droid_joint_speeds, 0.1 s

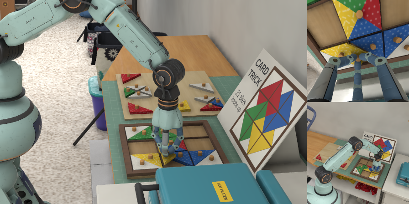R joints 33 47 79 4 50 11, 493 -329 54, 0 0 -100, 69 -72 0, 8, tips 0 -11 146, 11 6 146, -10 5 146. Torso joints 307. Base. Camera 249 -1655 842, 14 90 -42, 99 -14 2

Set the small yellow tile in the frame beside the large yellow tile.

[0.00, 0.04, -0.02, 0.00, -0.02, 0.05, 1.00, 0.000, 0.000, 0.000, 0.000, 0.000, 0.000, 0.000, 0.000, 0.000, 0.000, 0.000, 0.000, 0.00]
